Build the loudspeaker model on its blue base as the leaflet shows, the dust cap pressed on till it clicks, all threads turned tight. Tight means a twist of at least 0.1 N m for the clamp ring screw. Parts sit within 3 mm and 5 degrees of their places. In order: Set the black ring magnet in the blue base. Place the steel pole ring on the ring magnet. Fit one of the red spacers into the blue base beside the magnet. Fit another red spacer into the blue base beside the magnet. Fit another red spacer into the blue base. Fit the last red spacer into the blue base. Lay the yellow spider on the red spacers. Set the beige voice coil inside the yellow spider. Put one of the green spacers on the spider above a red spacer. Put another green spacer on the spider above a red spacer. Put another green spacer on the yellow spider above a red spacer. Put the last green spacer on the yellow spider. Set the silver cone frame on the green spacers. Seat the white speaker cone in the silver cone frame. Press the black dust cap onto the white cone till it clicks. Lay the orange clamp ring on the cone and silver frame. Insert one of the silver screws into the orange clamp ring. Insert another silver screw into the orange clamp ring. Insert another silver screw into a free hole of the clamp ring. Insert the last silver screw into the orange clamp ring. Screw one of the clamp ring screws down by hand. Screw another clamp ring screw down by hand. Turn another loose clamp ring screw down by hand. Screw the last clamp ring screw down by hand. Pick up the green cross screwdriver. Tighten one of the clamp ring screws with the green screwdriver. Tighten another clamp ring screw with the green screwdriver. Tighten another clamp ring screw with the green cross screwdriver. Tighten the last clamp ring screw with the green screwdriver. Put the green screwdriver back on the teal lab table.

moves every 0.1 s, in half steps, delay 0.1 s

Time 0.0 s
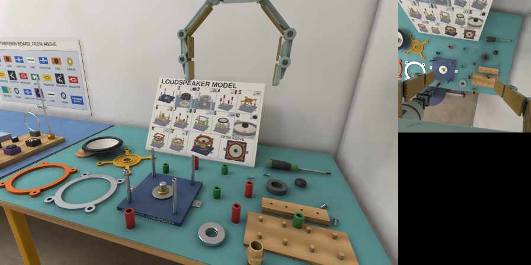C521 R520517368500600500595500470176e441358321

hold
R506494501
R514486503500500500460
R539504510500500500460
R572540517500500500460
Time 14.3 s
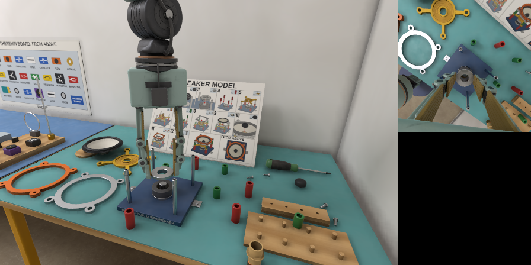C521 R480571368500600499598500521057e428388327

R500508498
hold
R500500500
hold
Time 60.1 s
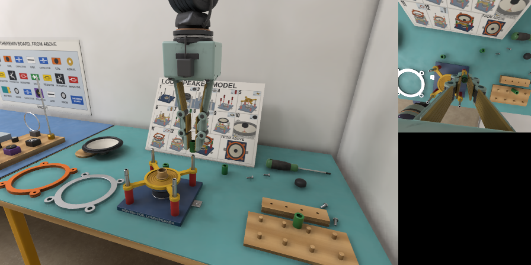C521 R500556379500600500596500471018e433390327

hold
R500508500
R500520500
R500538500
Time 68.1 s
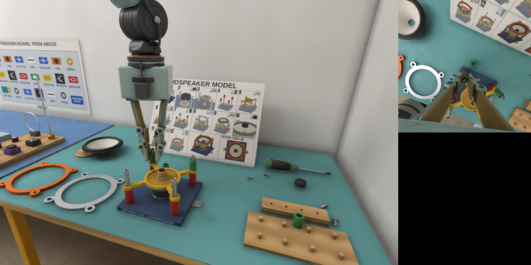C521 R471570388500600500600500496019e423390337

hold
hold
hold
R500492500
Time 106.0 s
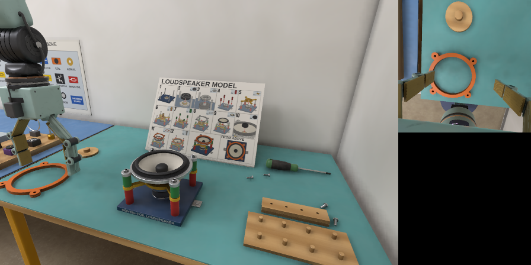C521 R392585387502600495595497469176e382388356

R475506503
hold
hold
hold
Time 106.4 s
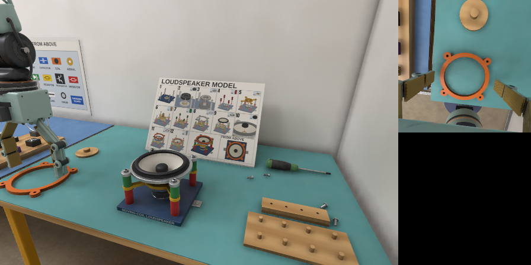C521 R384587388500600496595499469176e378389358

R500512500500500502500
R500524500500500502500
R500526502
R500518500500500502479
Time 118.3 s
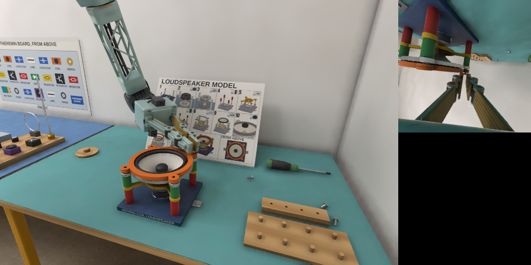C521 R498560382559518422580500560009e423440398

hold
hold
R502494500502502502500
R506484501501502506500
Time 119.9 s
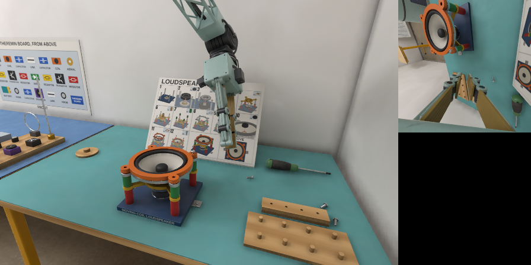C521 R528559388500582443544551574022e457428363

R565566512557474520500
R567588512557472510500
R563588511557472502500
R555566512550474494500
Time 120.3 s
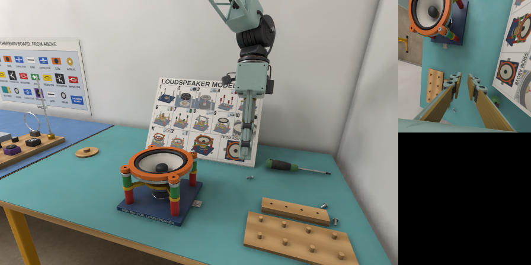C521 R540571390494596471524529592022e466428353

R545538508541480490500
R527516506527488489500
R514504503516494493500
R503500503
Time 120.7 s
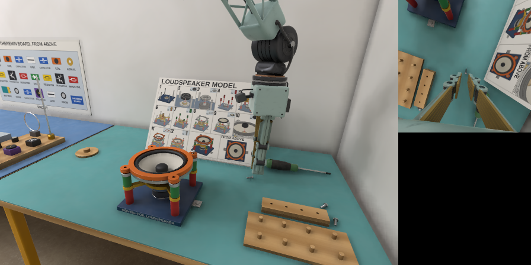C521 R549581392498600496510504599022e471426343

hold
R500502500502500498500
hold
hold
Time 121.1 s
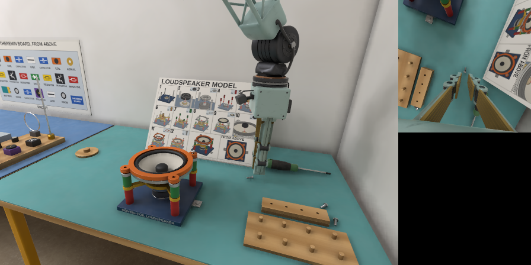C521 R550581392500600500509500600022e470425342

R498508500
R498516500
R500528500
R500532500
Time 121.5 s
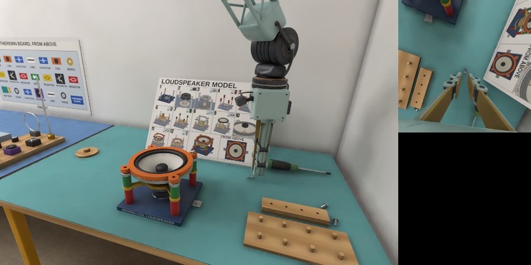C521 R550583392500600500509500600022e471426342

R500526500
R500512500500500500478
R500502500
hold
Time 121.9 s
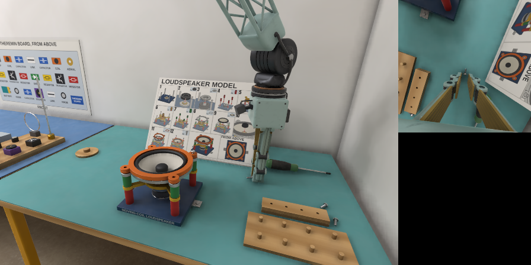C521 R550588392500600500509500600021e473428343

hold
R500498500
R496488499
R491468496496504501500
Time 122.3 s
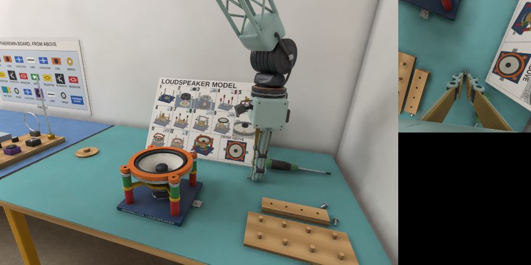C521 R550588392500600500509500600009e473428343

R477430485486514507500
R458396475475524513500
R440374463460534514500
R428374454448542513500
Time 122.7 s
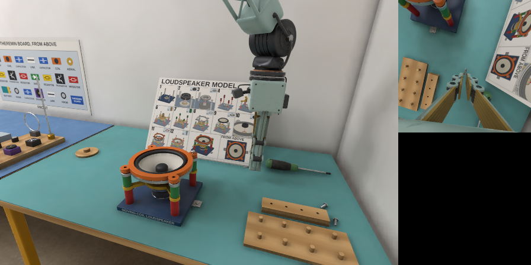C521 R545574389496600493519508598009e467422342

R423400449439544508500
R423432449434544500500
R423468451431540489500
R423490451430538481500
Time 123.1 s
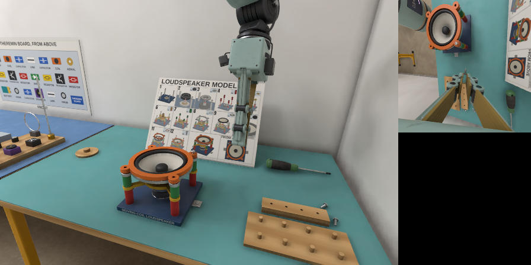C521 R527551377487590457551543575009e457418351

R423500451431534471500
R424500451433530461500
R424498453437522452500
R426498456440518446500
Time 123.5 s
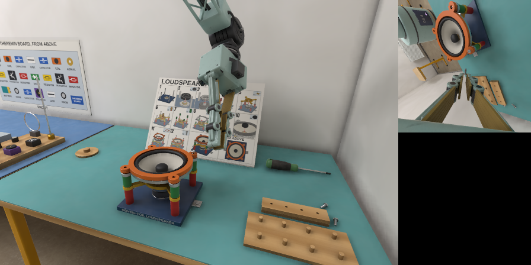C521 R513551368491569428575552541009e453423362

R428498456445512441500
R431498457449506440500
R437506462457502442500
R447518470468500448500
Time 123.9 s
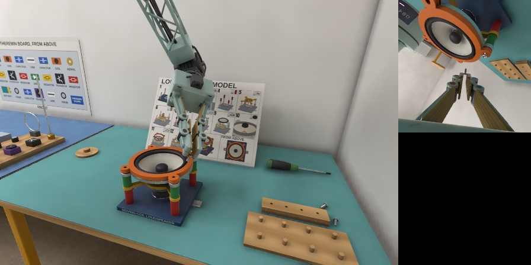C521 R496551357510534407596520518009e442431379

R463524480479500465500
R482522490490500481500
R495514497497502493500
R498506498
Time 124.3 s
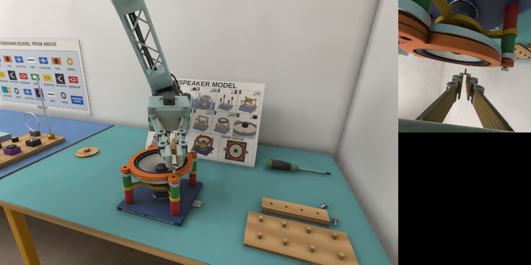C521 R490555353518519403598500518009e441438386

hold
hold
R500506500
R500512500
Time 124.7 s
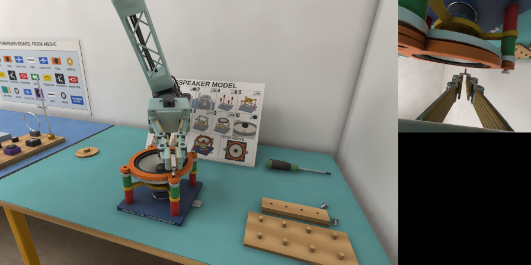C521 R490555353517519403599500517009e441438385

R500518500
R500522500
R500518500
R500510500
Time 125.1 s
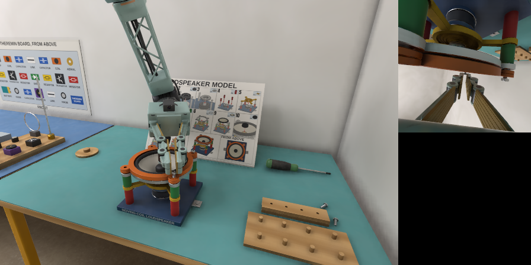C521 R490560353517519403599500517009e443441387

hold
hold
R500504502500500500512
hold
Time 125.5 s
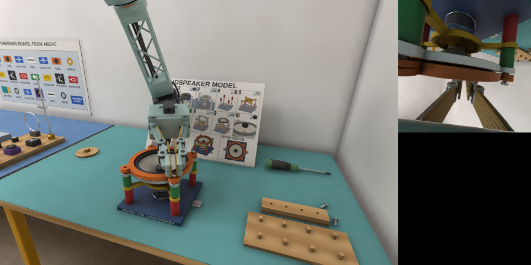C521 R490560353517518403599500517009e442441387

hold
hold
R500500500
hold
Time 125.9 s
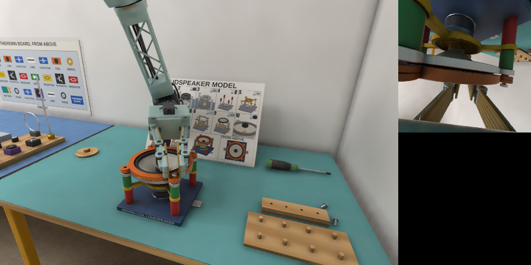C521 R490560353517518403599500517022e443442388

R504492499502502500500
R510476500504504501500
R530470502513510499500
R556476504524518495500
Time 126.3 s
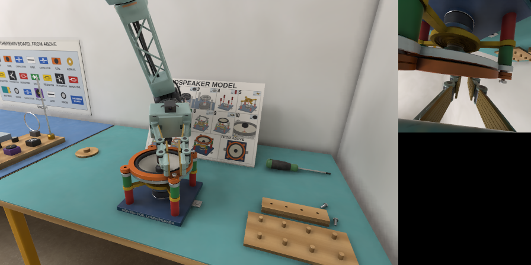C521 R491557353515520403599500515022e444438384

R585488504535528491500
R607496506542536486500
R619502507546540483500
R623504506547540481500
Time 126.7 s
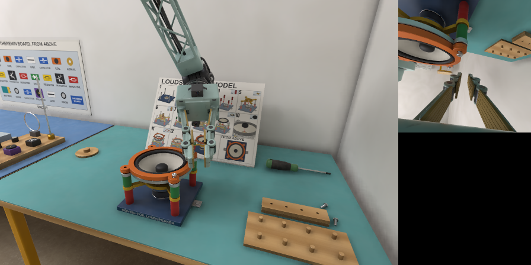C521 R507554355499541409600492496022e453434372

R623502506545538479500
R623504508546538477500
R623508508547538473500
R623512508545540471500
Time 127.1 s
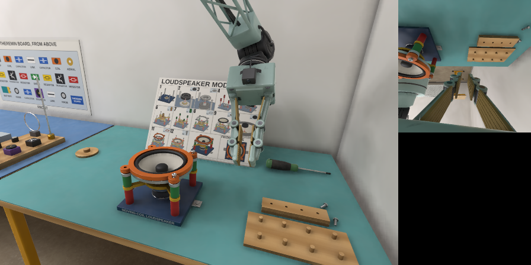C521 R536555357479572434590486458022e473435351

R623532508545540471500
R625568508545540469500
R625592508544542466500
R622600512544542464500
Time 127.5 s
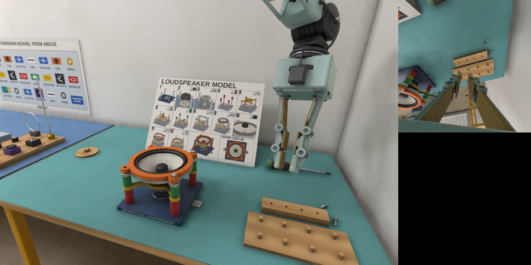C521 R559562359479590461572488432022e483438340

R616586510542540464500
R605558508538536465500
R578532506529526471500
R546512504519516477500
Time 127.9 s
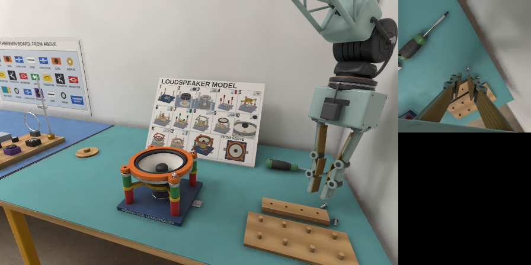C521 R585580362492599493544497410022e494445326

R522504503511508486500
hold
R502502500
hold
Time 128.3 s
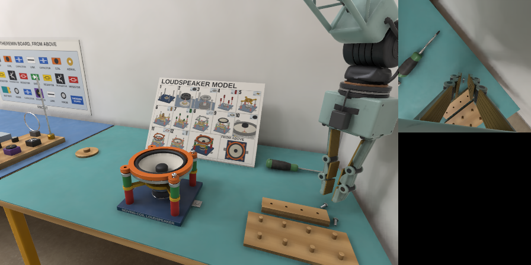C521 R589581362499600499539500408022e493442324

hold
R500508502500500498500
R500518502
R500528502500498498500
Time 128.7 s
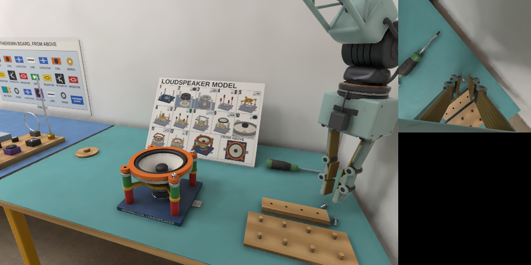C521 R590582362500600500539500408022e493442325

R500532500
R500524500
R500514500500500500478
hold
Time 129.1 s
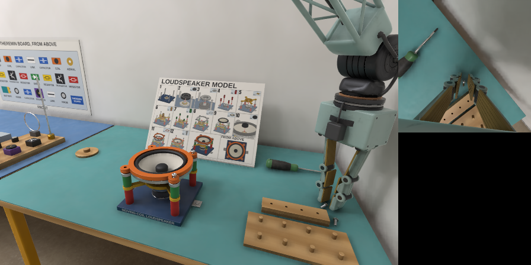C521 R590588362500600500540500408022e494444325

hold
hold
hold
hold
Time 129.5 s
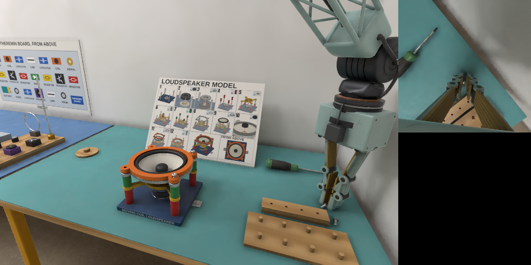C521 R590588362500600500540500408009e494444325

R500498500
R498488502502498502500
R489470502501494504500
R466432507504480511500
R438396513506466522500
